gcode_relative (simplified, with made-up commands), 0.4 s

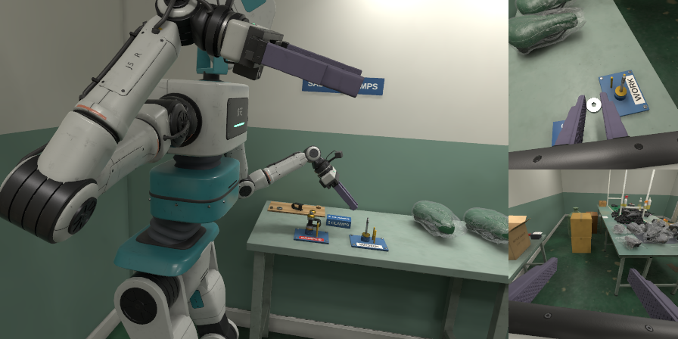R 398 -380 1303, 96 -1 -29, -4 -99 -11, 128. L 498 493 860, 70 -3 -72, -5 -100 0, 26. Base. Camera 376 -888 1285, -20 95 -22, 98 21 5

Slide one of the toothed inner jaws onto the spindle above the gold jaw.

T2 G91 G1 X43.5 Y-59.6 Z9.3 A0.0 B0.0 C-7.8 S0.0
